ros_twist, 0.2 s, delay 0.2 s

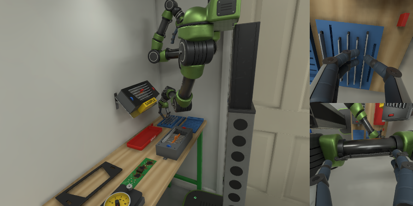R 253 -231 1513, 0 0 -100, 100 0 0, 126, tips 0 -75 146, 12 74 147, -12 74 147. L 433 -269 913, -7 2 -100, 99 -11 -7, 8, tips 0 13 145, 12 -12 147, -12 -11 146. Base. Camera -54 969 1471, 40 -86 -31, -92 -40 -7

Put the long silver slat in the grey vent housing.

right_twist: {linear: {x: -0.001, y: 0.002, z: 0.001}, angular: {x: 0.00, y: 0.00, z: 0.00}}
right_gripper: {position: 0.126}
right_thumb: {thumb_x: 0.000, thumb_y: 0.000, thumb_z: 0.000}
right_index: {index_x: 0.000, index_y: 0.000, index_z: 0.000}
right_middle: {middle_x: 0.000, middle_y: 0.000, middle_z: 0.000}
left_twist: {linear: {x: 0.000, y: 0.000, z: 0.000}, angular: {x: 0.00, y: 0.00, z: 0.00}}
left_gripper: {position: 0.008}
left_thumb: {thumb_x: 0.000, thumb_y: 0.000, thumb_z: 0.000}
left_index: {index_x: 0.000, index_y: 0.000, index_z: 0.000}
left_middle: {middle_x: 0.000, middle_y: 0.000, middle_z: 0.000}
cmd_vel: {linear: {x: 0.000, y: 0.000}, angular: {z: 0.00}}
